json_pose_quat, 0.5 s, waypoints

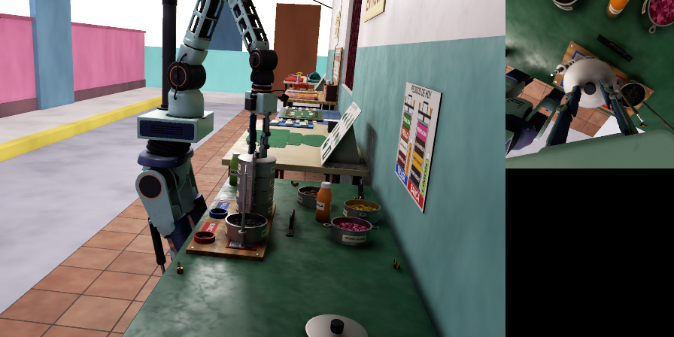R 328 -217 233, -1 0 -100, 72 -70 -1, 45. Base. Camera 496 -1684 548, -12 96 -25, 99 14 5
{"arm": {"position": [0.328, -0.217, 0.233], "rotation": [0.002, -0.922, -0.388, 0.003], "gripper": 0.045}, "base": [0.000, 0.000, 0.000]}

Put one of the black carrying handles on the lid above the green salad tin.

{"arm": {"position": [0.365, -0.180, 0.283], "rotation": [0.000, -0.909, -0.418, -0.007]}}
